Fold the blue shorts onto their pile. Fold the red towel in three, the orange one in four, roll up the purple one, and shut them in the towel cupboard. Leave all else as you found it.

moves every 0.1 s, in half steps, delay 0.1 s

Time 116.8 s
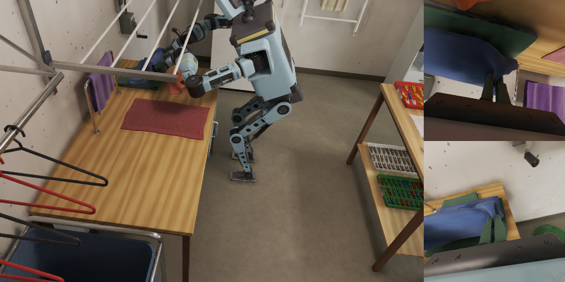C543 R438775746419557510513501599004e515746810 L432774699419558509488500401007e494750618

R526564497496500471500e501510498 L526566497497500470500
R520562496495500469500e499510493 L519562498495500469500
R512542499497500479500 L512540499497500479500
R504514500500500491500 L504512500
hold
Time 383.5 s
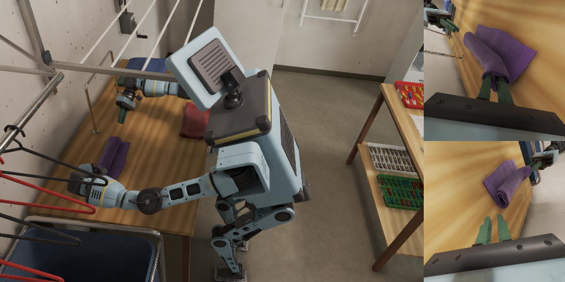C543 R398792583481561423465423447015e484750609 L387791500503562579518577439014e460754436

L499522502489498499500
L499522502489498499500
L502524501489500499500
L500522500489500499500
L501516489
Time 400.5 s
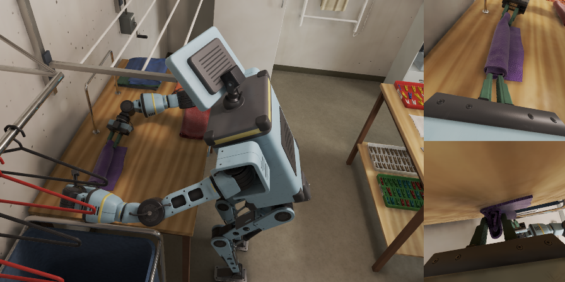C543 R392799546471547417594500467029e484759601 L386789479499562578600504497011e463753423

L500498500503476470500
L499498497502476472500
L499498497502476472500
L500500500503476470500
L500500500503476470500
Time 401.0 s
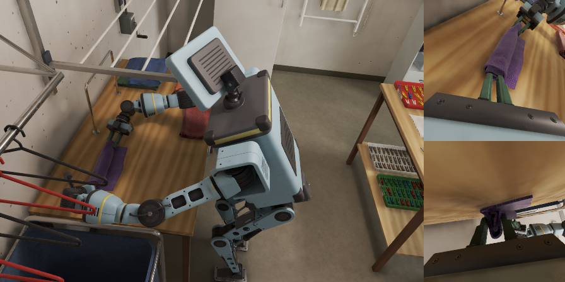C543 R392799546471547417594500467029e484759601 L386788479499561579595477520011e463753422

L500498500503476470500
L500498500503478470500
L500500500503478470500
L500498500503476470500
L501498498503476470500
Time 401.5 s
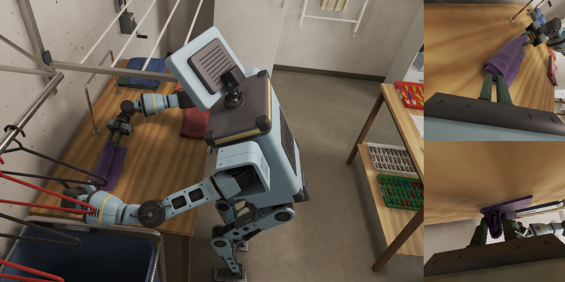C543 R392799546471547417594500467029e484759601 L386788479498559580579451538011e463754422

L498500499504478473500
L498500499501486483500
hold
L500500500
hold
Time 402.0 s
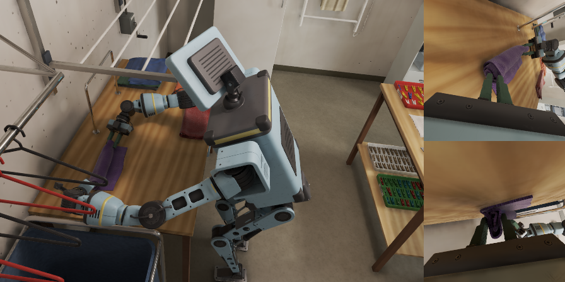C543 R392799546471547417594500467029e484759601 L386787478497559581561437548011e464754421

L500500500501500498500
L500500500503492488500
L499500502504482478500
L500500500502478472500
L500498500503476470500e501496489
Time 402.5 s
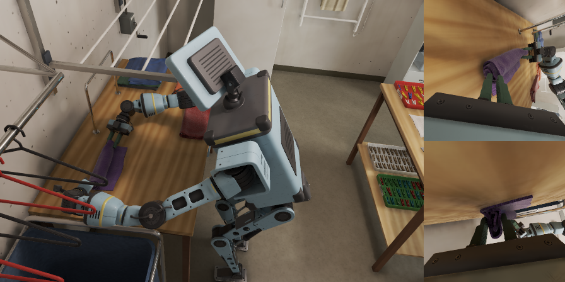C543 R392799546471547417594500467029e484759601 L386788479497558582550430551011e464754421

L500500500504476469500
L500500500504478469500
L498500499503478470500
L498500499503478470500
L501502498505478471500
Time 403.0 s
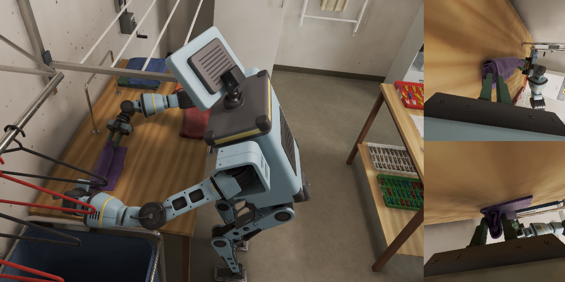C543 R392799546471547417594500467029e484759601 L386787478496557582516419557011e464754420

L501502498506478469508
L501500498504478469500
L500500500503478470512
L500502500503478470500
L500502500504478469508
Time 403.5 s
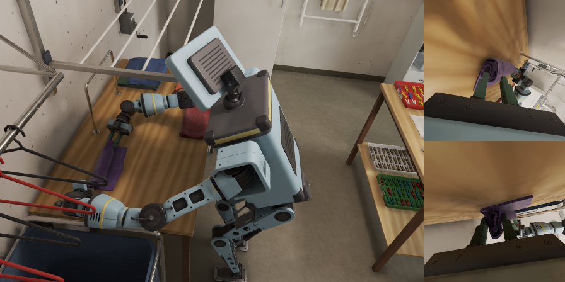C543 R392799546471547417594500467029e484759601 L386788478495555583480418553026e465755419

L500502500504478469500
L500502500506478469507
L498502499506478469500
L498502499506480469508
L500500500504480469500
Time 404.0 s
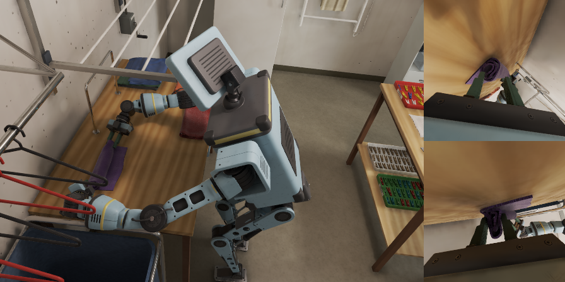C543 R392799546471547417594500467029e484759601 L386788478494554584447427543048e465756419

L500500500504478469508
L500502500503478470500
L500502500506480469507e502498492
L500502500506480469500
L499502497504478469508
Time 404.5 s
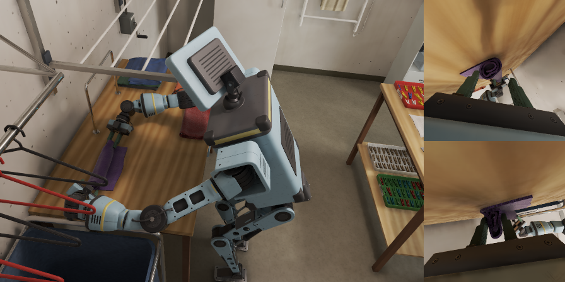C543 R392800546471547417594500467029e484759601 L386788478493552585421445527065e466756418

L499502497504478469500
L501502498506480469508
L500502500506480469500
L500502500506480469507
L500502500506480469500
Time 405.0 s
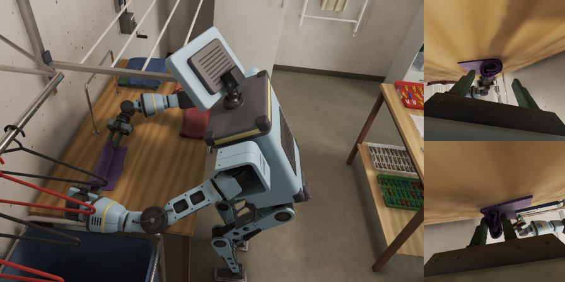C543 R392799546471547417594500467029e484759602 L386789478492551586405471508087e466756417

L500502500506480469500
L498502499506480469500
L498502499505482471500
L500502500502488481500
hold
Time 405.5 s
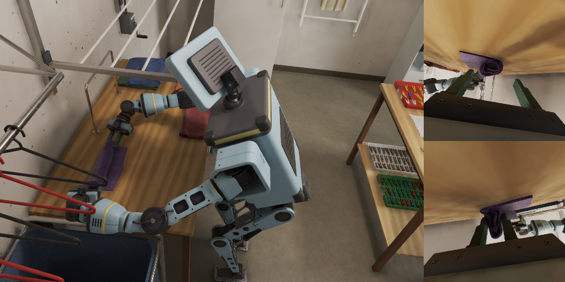C543 R392799546471547417594500467029e484759602 L386789477491550586400498491088e467757416

hold
hold
L499512515503502499500
L502526529504502500500
L502532538504502500500
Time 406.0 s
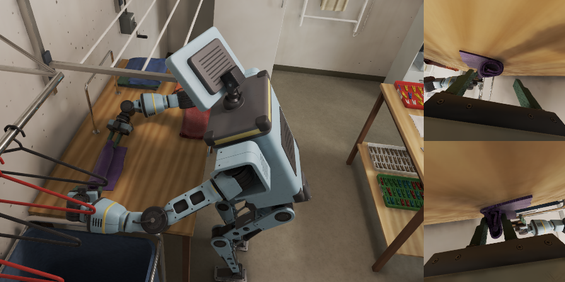C543 R392799546471547417594500467029e484759602 L386791480492549587400500491088e466757417

L503528537
L502520538502502501500
L503514541
L503512546
L503510541
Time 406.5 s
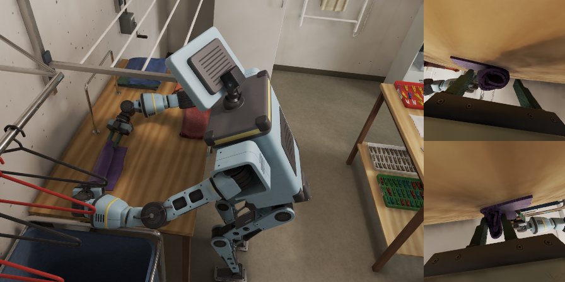C543 R392799546471547417594500467029e484759602 L387797490493547588400500492088e466760425

L501506525
hold
hold
hold
hold
L500500500500500500488
